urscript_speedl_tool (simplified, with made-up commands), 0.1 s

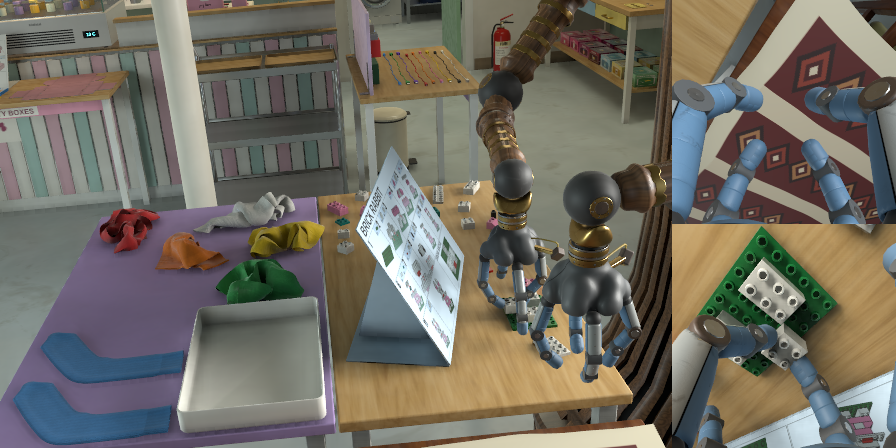R 314 873 1475, 0 100 -2, -100 0 1, 25, tips 0 -22 178, 116 0 177, -1 23 178, -125 0 174. L 344 750 1070, 0 100 0, 100 0 -9, 60, tips 0 40 179, 40 0 179, 0 -40 179, -40 0 179. Base. Camera 909, -3 41 91, 100 8 0

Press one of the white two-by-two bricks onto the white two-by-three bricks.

right: speedl(in_tool([0.004, -0.006, 0.015, 0.00, 0.00, 0.00]), a=5)
right: rq_move(241)
right: set_thumb([0.000, 0.000, 0.000])
right: set_index([0.000, 0.000, 0.000])
right: set_middle([0.000, 0.000, 0.000])
right: set_ring([0.000, 0.000, 0.000])
left: speedl(in_tool([0.000, 0.000, 0.000, 0.00, 0.00, 0.00]), a=5)
left: rq_move(176)
left: set_thumb([0.000, 0.000, 0.000])
left: set_index([0.000, 0.000, 0.000])
left: set_middle([0.000, 0.000, 0.000])
left: set_ring([0.000, 0.000, 0.000])
set_base([0.000, 0.000, 0.00])
